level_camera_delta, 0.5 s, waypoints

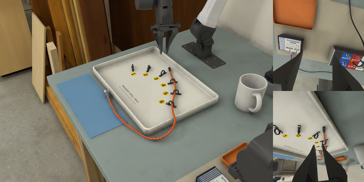R 84 553 897, 5 86 -50, 99 2 13, 18. L 263 507 308, -1 100 2, 51 2 -86, 75. Camera 1472, -2 63 77, 100 3 0

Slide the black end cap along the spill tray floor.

R472456522501500499500 L500500500
